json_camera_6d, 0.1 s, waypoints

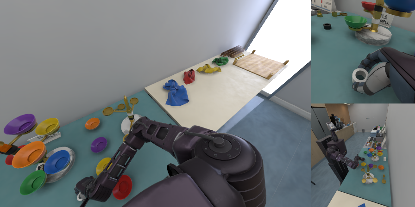R -338 422 475, -34 86 37, -78 -48 41, 27, tips 13 19 104, 20 58 105, 5 60 105, -8 34 48, -18 34 43. Base. Head -36 49. Camera 660, 0 -65 -76
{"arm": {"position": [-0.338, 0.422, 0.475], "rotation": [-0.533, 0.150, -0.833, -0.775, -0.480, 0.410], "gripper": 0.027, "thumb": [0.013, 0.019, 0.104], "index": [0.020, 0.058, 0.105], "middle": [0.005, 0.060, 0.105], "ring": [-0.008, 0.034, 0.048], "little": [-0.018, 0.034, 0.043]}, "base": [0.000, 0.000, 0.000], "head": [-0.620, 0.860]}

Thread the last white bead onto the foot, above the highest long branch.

{"arm": {"position": [-0.336, 0.397, 0.452], "rotation": [-0.537, 0.154, -0.830, -0.776, -0.476, 0.414], "gripper": 0.012, "thumb": [0.014, 0.032, 0.101], "index": [0.019, 0.051, 0.103], "middle": [0.005, 0.054, 0.103], "ring": [-0.008, 0.035, 0.048], "little": [-0.018, 0.034, 0.043]}, "base": [0.000, 0.000, 0.000], "head": [-0.606, 0.860]}
